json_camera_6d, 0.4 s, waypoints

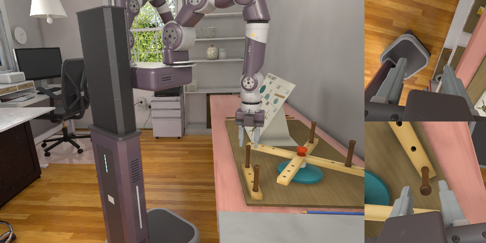R 240 79 882, 3 95 30, -93 -8 36, 41. L -34 -303 1493, 4 95 30, 100 -3 -4, 56. Base. Camera 472, -4 -95 -30
{"right": {"position": [0.240, 0.079, 0.882], "rotation": [-0.369, 0.293, -0.882, -0.929, -0.083, 0.361], "gripper": 0.041}, "left": {"position": [-0.034, -0.303, 1.493], "rotation": [0.033, -0.299, 0.954, 0.999, -0.026, -0.043], "gripper": 0.056}, "base": [0.000, 0.000, 0.000]}

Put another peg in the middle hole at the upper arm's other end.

{"right": {"position": [0.240, 0.102, 0.889], "rotation": [-0.369, 0.290, -0.883, -0.929, -0.080, 0.362], "gripper": 0.041}, "left": {"position": [-0.034, -0.303, 1.493], "rotation": [0.033, -0.299, 0.954, 0.999, -0.026, -0.043], "gripper": 0.056}, "base": [0.000, 0.000, 0.000]}
